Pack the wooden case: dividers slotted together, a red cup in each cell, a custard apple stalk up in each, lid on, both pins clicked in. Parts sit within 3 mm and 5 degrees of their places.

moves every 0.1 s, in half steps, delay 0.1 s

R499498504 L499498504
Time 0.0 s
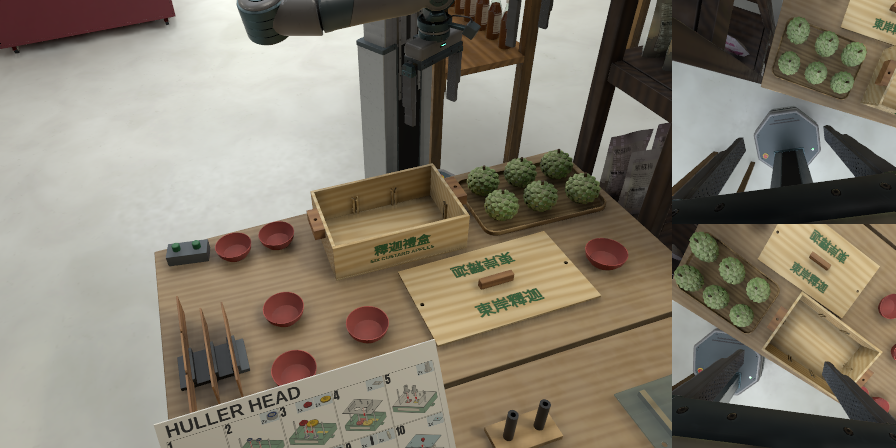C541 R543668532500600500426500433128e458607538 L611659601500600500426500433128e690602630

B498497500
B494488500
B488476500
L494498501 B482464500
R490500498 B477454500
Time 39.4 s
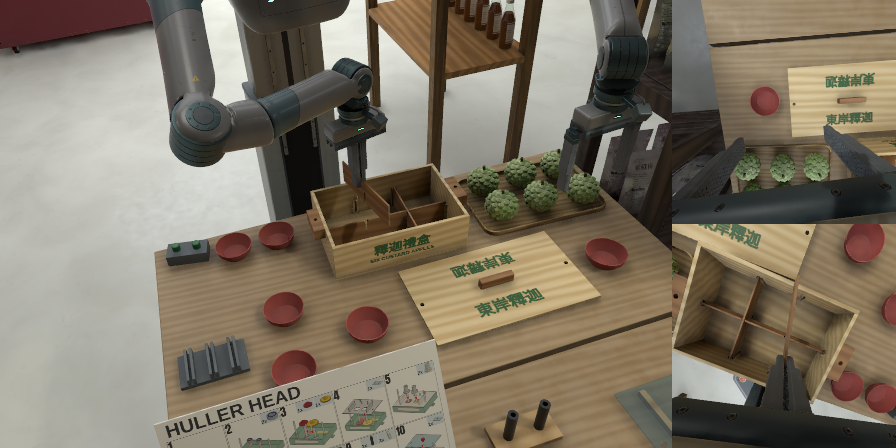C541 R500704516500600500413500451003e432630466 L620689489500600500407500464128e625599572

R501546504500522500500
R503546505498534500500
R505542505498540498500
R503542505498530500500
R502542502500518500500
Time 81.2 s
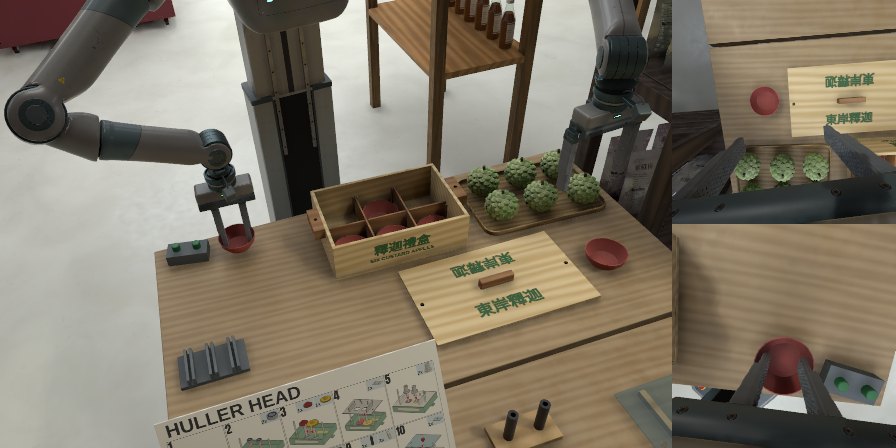C541 R425732506500600499404500474046e353626482 L620689489500600500407500464128e625599572

R607414528
R611416527
R617428530
R623442529
R630466532
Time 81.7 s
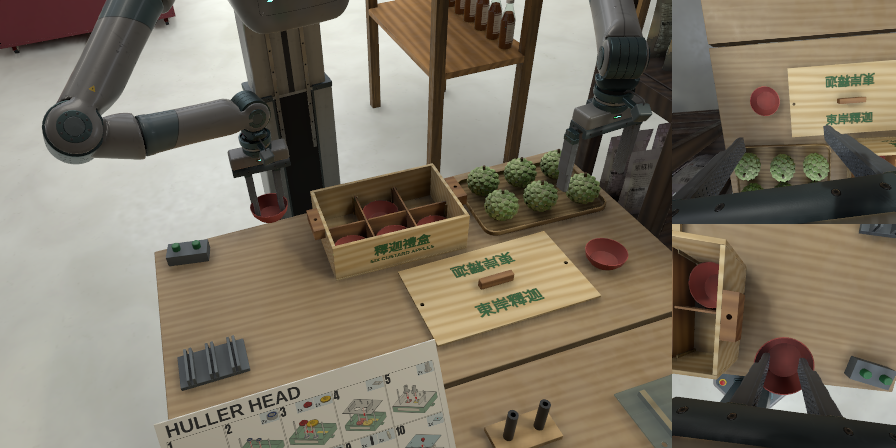C541 R448714511500600499404500474046e375631473 L620689489500600500407500464128e625599572

R633484531
R634496533
R626500532
R603500527500500498500
R572500519
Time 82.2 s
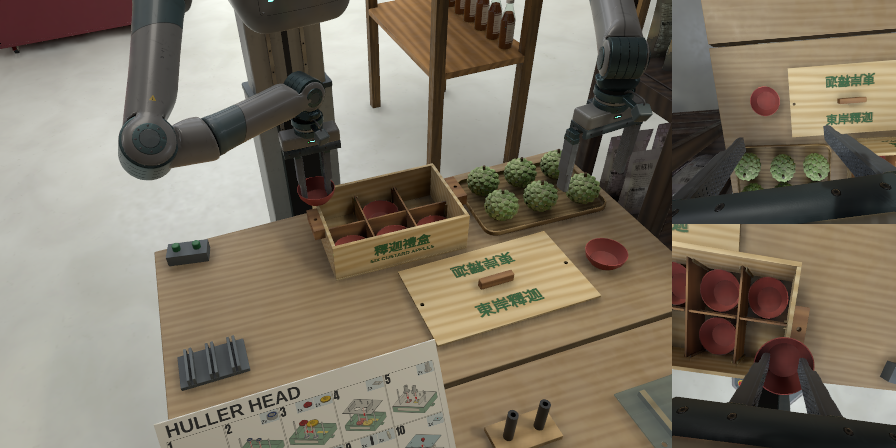C541 R477710518499600499404499473046e407639470 L620689489500600500407500464128e625599572

R539498509
hold
hold
R498500502
hold
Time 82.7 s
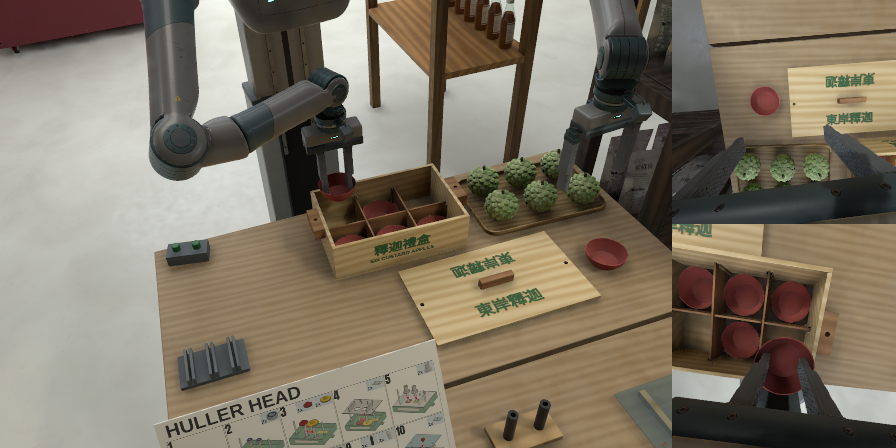C541 R486710520500600500404500473046e417641471 L620689489500600500407500464128e625599572

hold
hold
hold
R496510499
R496526499
R496556499
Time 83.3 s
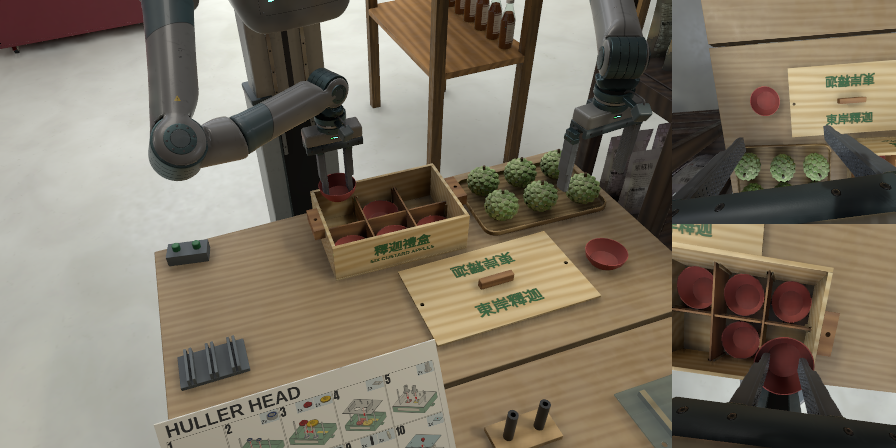C541 R486711520500600500404500473046e417641471 L620689489500600500407500464128e625599572

R496582501
R496600501
R498604500500500500500
R498590502
R498570502
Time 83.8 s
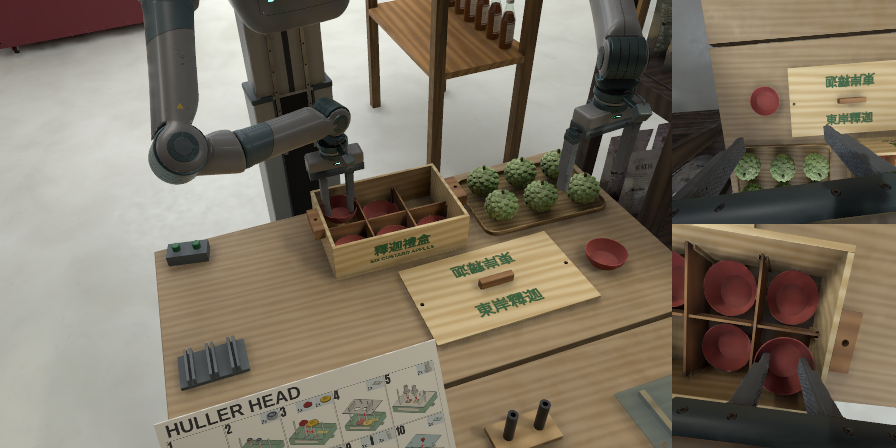C541 R486729520500600500404500474046e415647476 L620689489500600500407500464128e625599572

R498548502
R498532500
R498518502
R498508502
hold
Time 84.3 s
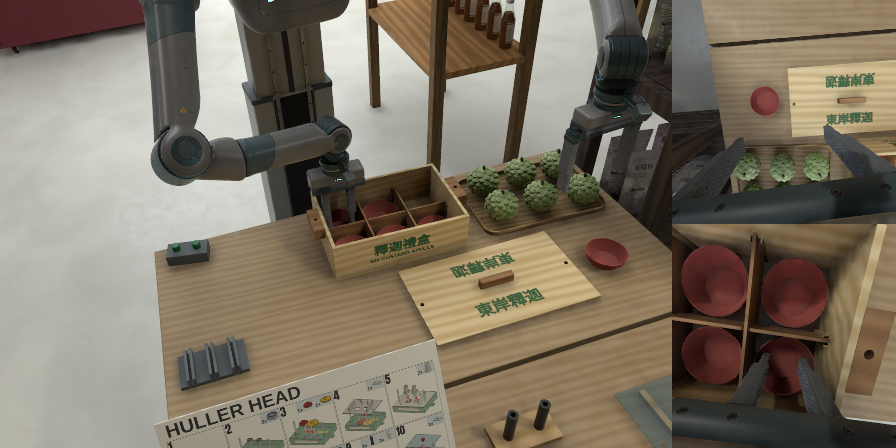C541 R486739520500600500404500473046e414651479 L620689489500600500407500464128e625599572

hold
R498498502500500500490 L502510500500500500460
R498496500500500500490 L509526498500500500460
R498482500500500500490 L518554493500500500460
R500460500500500500490 L529578487500500500460
R500424500 L535596484500500500460
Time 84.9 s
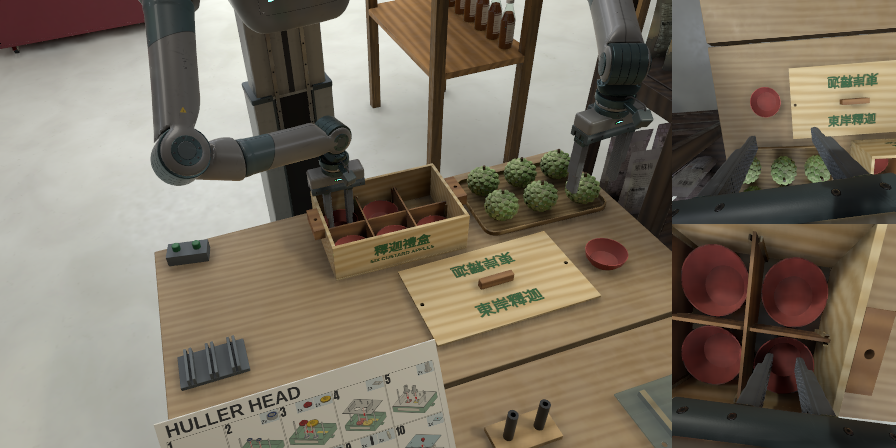C541 R486738520500600500404500473036e414651479 L622693489500600500407500464087e624601570

R498394500 L540606483500500498470
R493372497 L542610483498500498500
R481370492 L541612485e456560443
R450390472 L539608485
R419418452500500500500 L537600487
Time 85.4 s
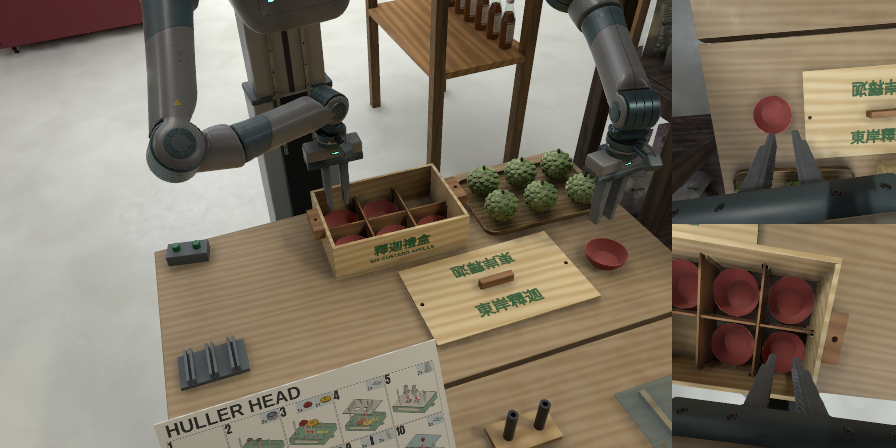C541 R486717519500600500404500473026e415643473 L631716485499600501407499464025e617613561

R394446435 L529578487
R383460429 L518554493
R379466427 L509526496
R381468429
R381468429
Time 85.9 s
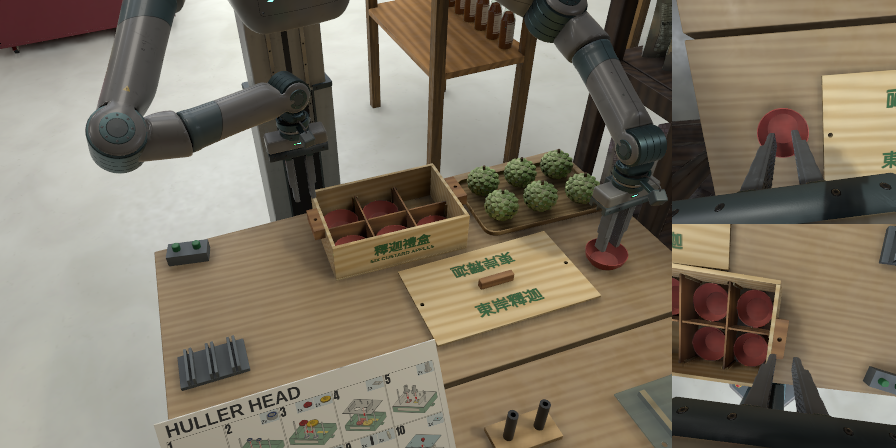C541 R465704506501600500404501473026e391629466 L636733482499600501407500464025e608623551

R381468427
R381468427
R381468427
R381468427
R383468427
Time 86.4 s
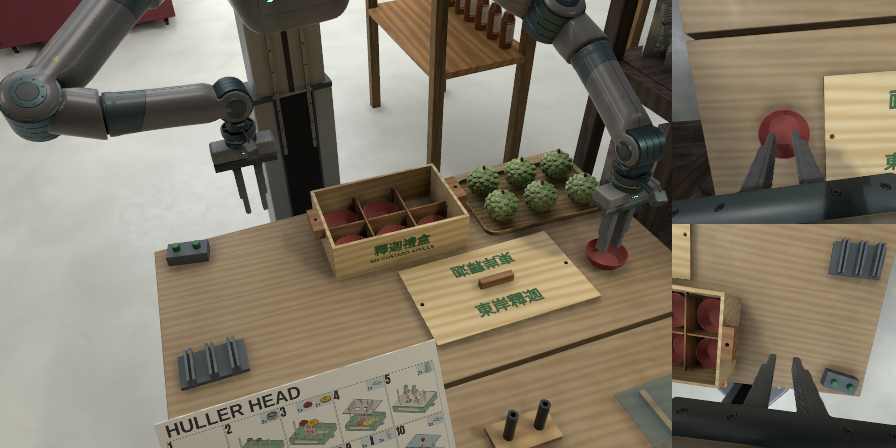C541 R440697491500600500404501473026e359612471 L637733482500600500407500464025e607624551

R385468430
R390470433e407430562
R411476445e432444550
R436482460
R465490479
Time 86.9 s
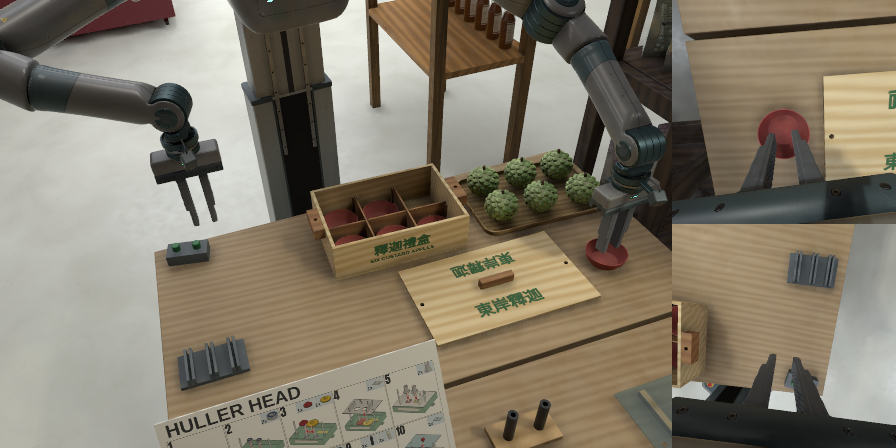C541 R416691476501600500404501474026e336596484 L637733482500600500407500464025e607624551

hold
hold
R500498502
hold
L499498504
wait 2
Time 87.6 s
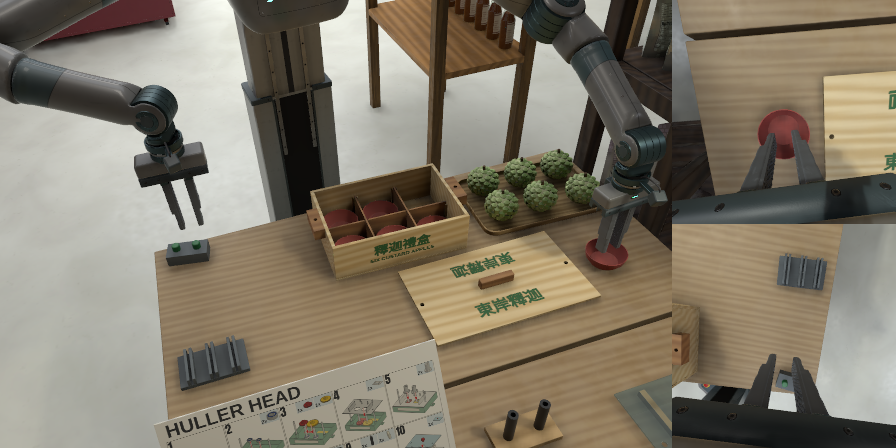C541 R412690473500600500404500474026e333594487 L637733482500600500407500464025e607624551

R501498504
hold
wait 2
L500512500
L500526500
L498538500
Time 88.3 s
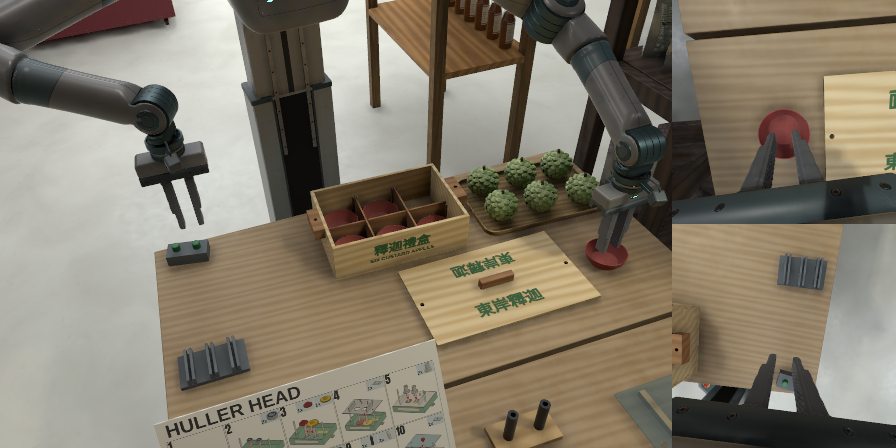C541 R412690473500600500404500474026e333594487 L637733482500600500407500464025e607624551

L498538502
L498526502
L500512502
hold
hold
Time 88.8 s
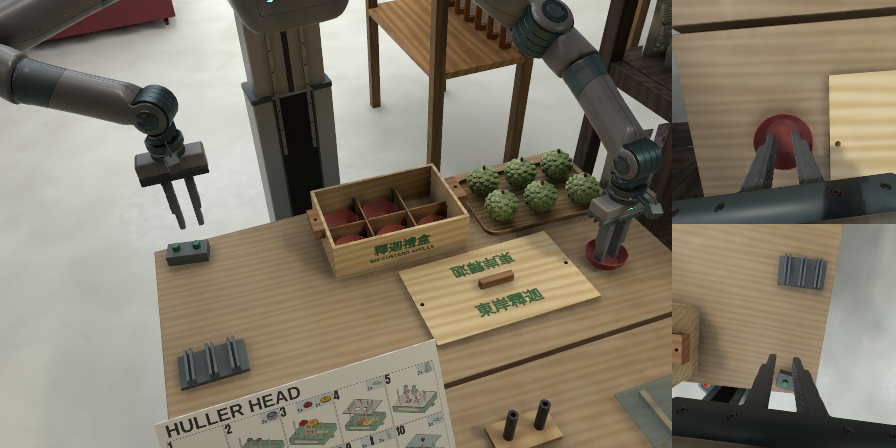C541 R412690473500600500404500474026e333594487 L637740482500600500407500464025e601629546

hold
L497498504500500500520
hold
hold
hold
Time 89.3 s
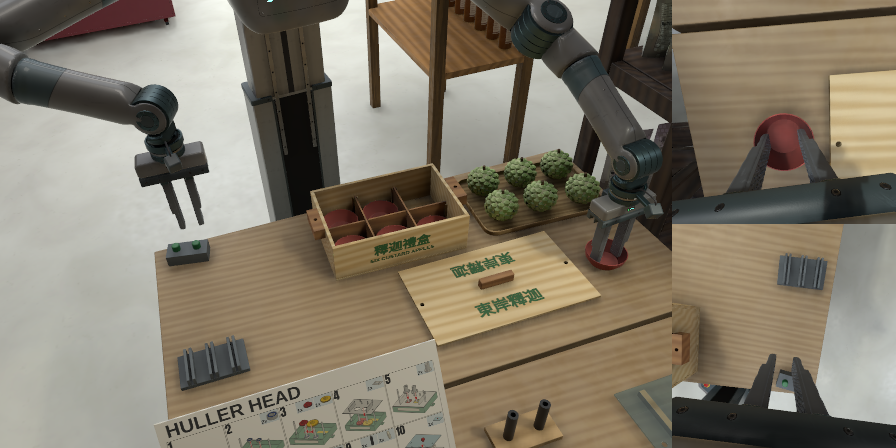C541 R412690473500600500404500474026e333594487 L637741482500600500407500464045e600629546

L499494504500500500505
L497482504
L491468506
L475454516
L454448526
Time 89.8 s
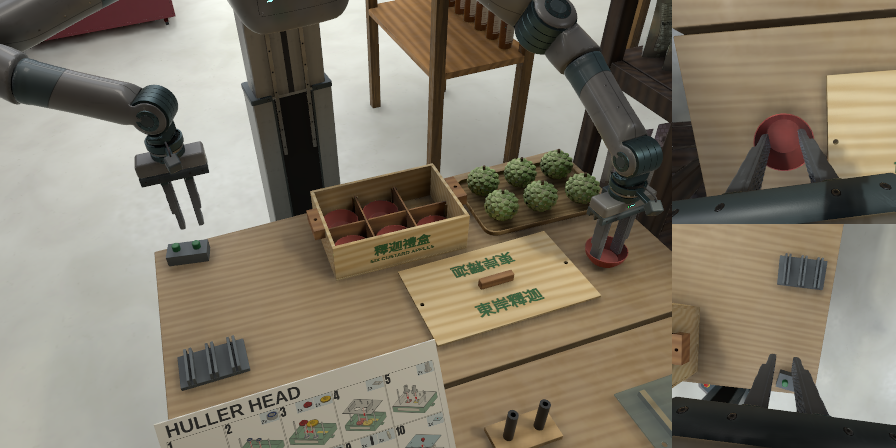C541 R412690473500600500404500474026e333594487 L636738482500600500407500464046e603628548

L436444537e562452571
L418442546
L403440551
L394438556
L392434555500500502500
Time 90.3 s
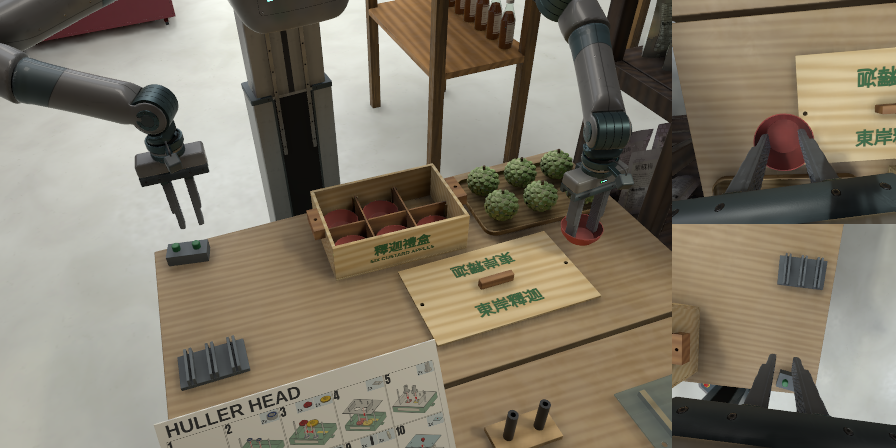C541 R412690473500600500404500474026e333594487 L621726490501600500407501464046e616618564

L392436557
L391440559
L389448561e516478532
L387456562
L383466562
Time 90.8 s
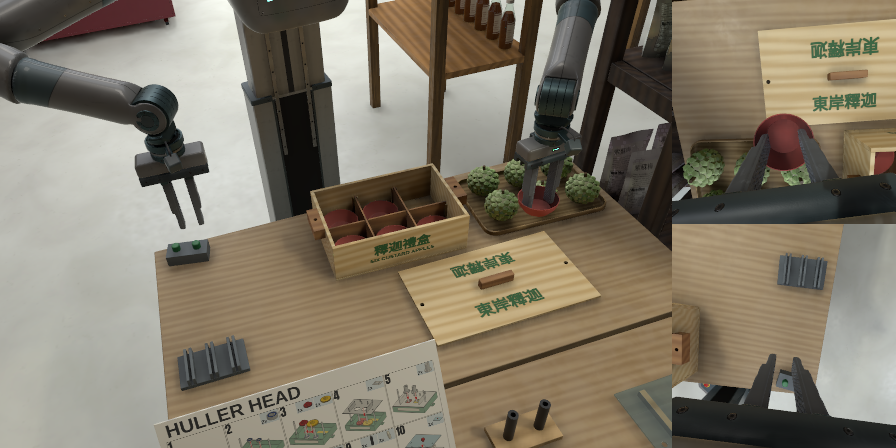C541 R412690473500600500404500474026e333594487 L598713502501600499407500464046e623611576

L381474561
L380484563
L380492563
L380498565e486528485
L378500563
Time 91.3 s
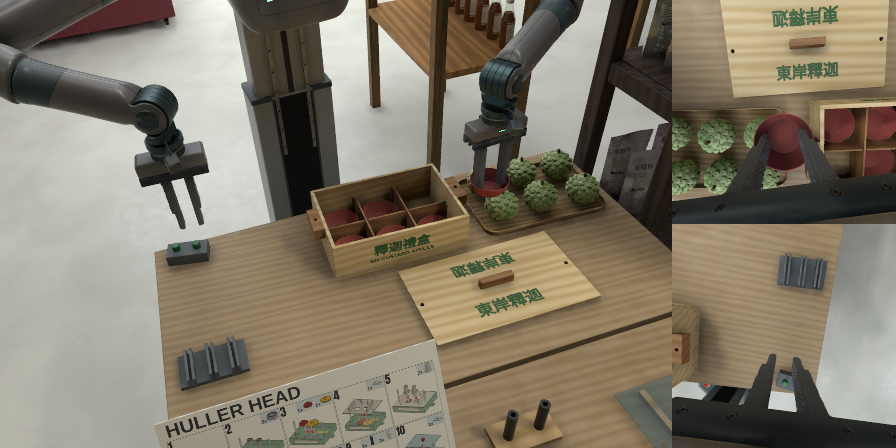C541 R412690473500600500404500474026e333594487 L572709516501600500407500464046e623613578

L378500565
L380500563
L383502562
L394502556
L416500545e469542470
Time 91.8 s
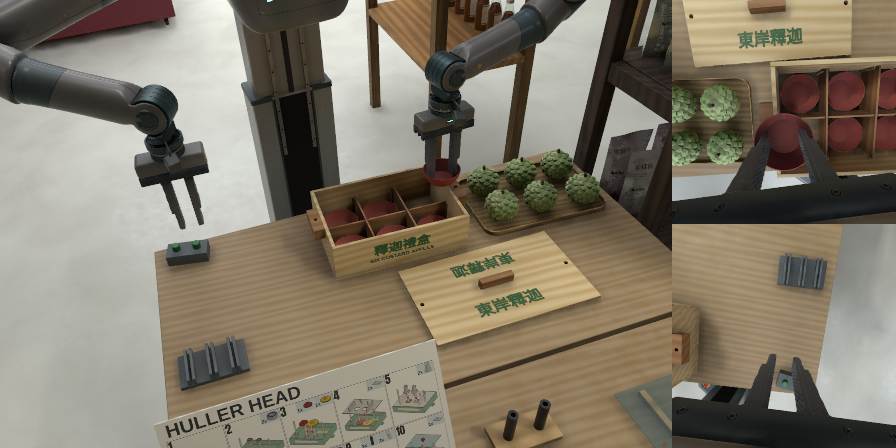C541 R412690473500600500404500474026e333594487 L547710529500600500407500464046e618622573

L443500532e478528476
L470500517
hold
hold
hold
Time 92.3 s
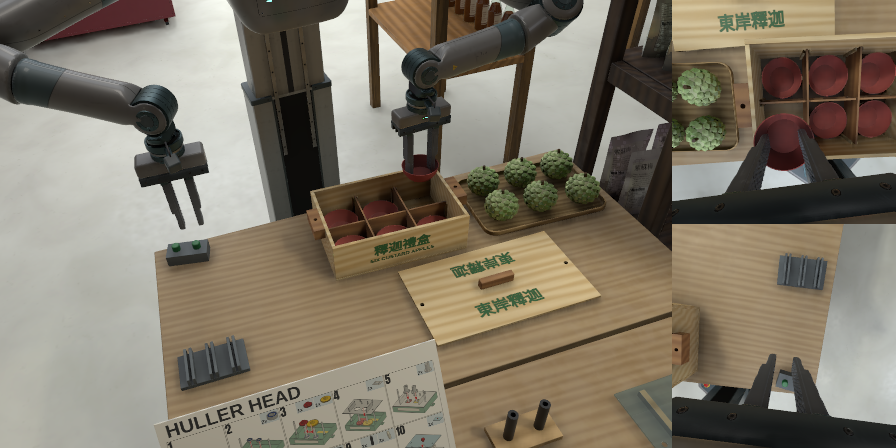C541 R412690473500600500404500474026e333594487 L537710534500600500407500464046e613628569

L502498502
hold
L502498502
L502498502
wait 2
L502512502
L502528502
L502558502
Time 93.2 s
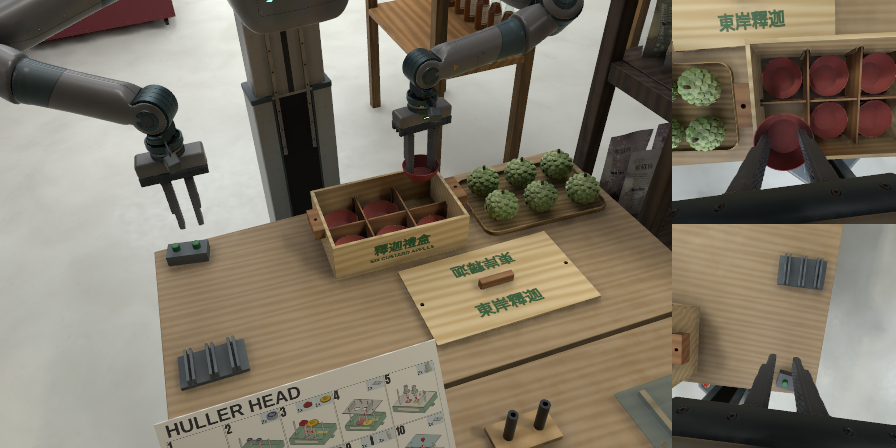C541 R412690473500600500404500474026e333594487 L537711534500600500407500464046e613628569

L500582502
L500600502
L500604502e476540508
L500590500e479532504
L500570500e484524501
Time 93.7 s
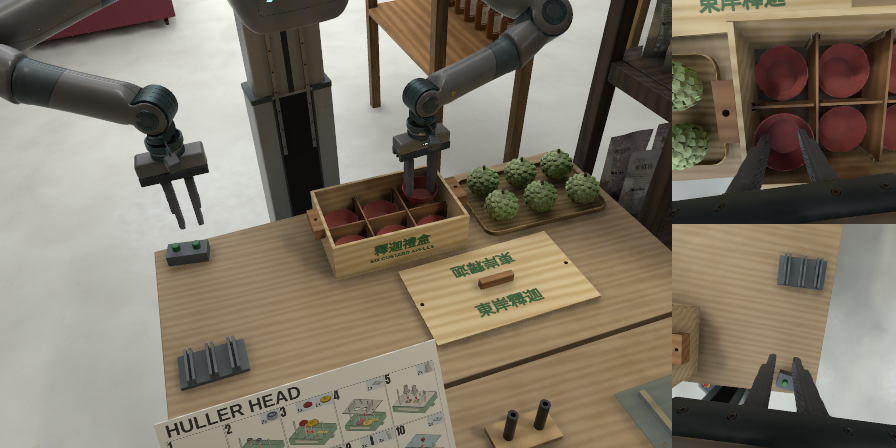C541 R412690473500600500404500474026e333594487 L537729534500600501407500464046e610636571

L502550502
L502534502
L500520502
hold
hold
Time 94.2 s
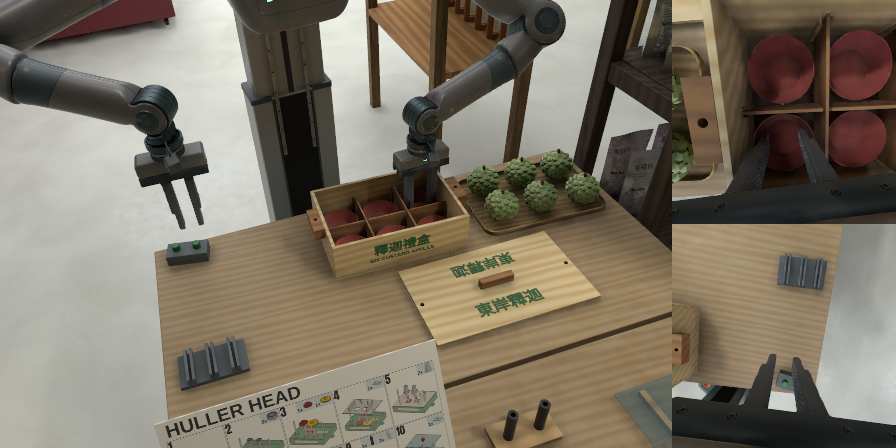C541 R412690473500600500404500474026e333594487 L537739534500600500407500464046e607640572

hold
L502498502500500500490
L502498502500500500490
L502500502500500500490
hold
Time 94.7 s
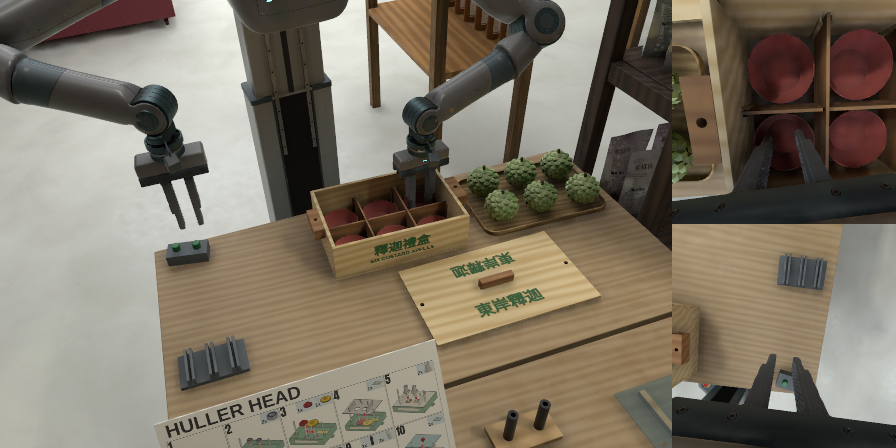C541 R412690473500600500404500474026e333594487 L537739534500600500407500464036e606640572

hold
L500498502
L500496502
L500482502498500500500
L500462500
L502426500496500499500
L502398500494500499500e525460495
